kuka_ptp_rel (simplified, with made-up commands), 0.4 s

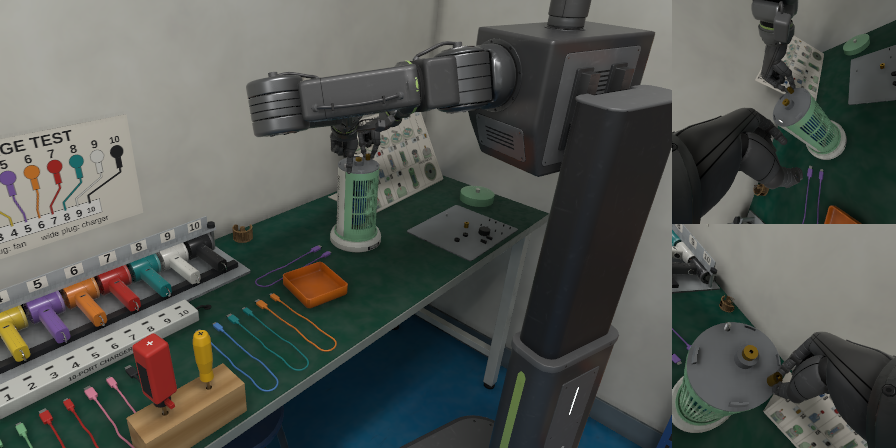R joints 84 12 -110 84 49 -47 68, 563 61 1054, 0 2 -100, 89 45 1, 2, tips 9 28 105, 14 47 106, 6 37 64, -8 35 56, -18 34 50. L joints 72 73 -93 130 49 -47 41, 431 203 1096, 0 -2 -100, -86 50 -1, 23, tips 13 -15 104, 13 -64 105, 6 -37 62, -8 -33 55, -18 -33 50. Torso joints 920. Base. Camera -588 836 1582, 76 -45 -48, -50 -87 2

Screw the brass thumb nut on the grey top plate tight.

R: PTP_REL {A1 -0.03, A2 0.03, A3 -0.01, A4 -0.13, A5 0.10, A6 0.13, A7 -0.14}
R: GRIP(11.6)
R: SET_thumb({thumb_x -0.8, thumb_y -12.3, thumb_z 0.9})
R: SET_index({index_x -2.2, index_y 11.1, index_z 1.6})
L: PTP_REL {A1 0.02, A2 -0.18, A3 0.01, A4 -0.12, A5 0.03, A6 -0.08, A7 0.02}
L: GRIP(23.4)
